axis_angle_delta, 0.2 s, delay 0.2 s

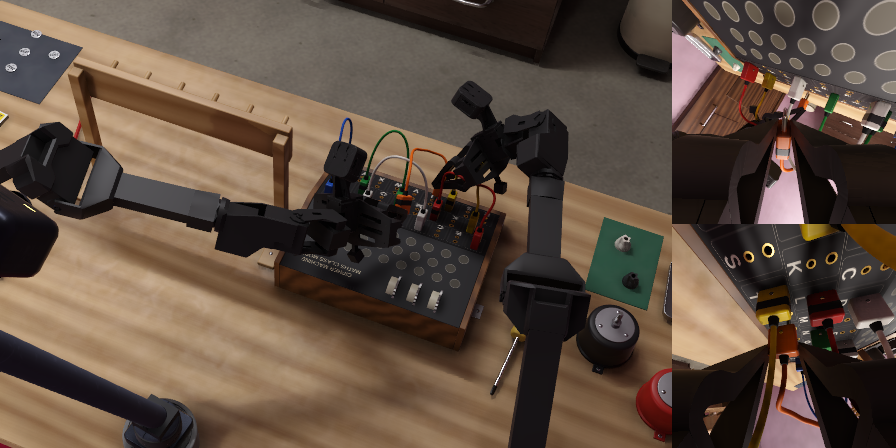R 559 -143 83, -22 62 -75, -94 7 33, 25. L 429 -129 137, 81 -38 -45, 18 88 -43, 11. Camera -344 -409 1271, 51 25 -82, 50 -87 4

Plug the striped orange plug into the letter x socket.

right position: -0.3 0.5 -0.3; rotation: -0.46 -0.24 0.85 0.6; gripper: 2.1
left position: 0.0 0.0 0.0; rotation: 0.59 -0.76 -0.27 0.2; gripper: 0.7
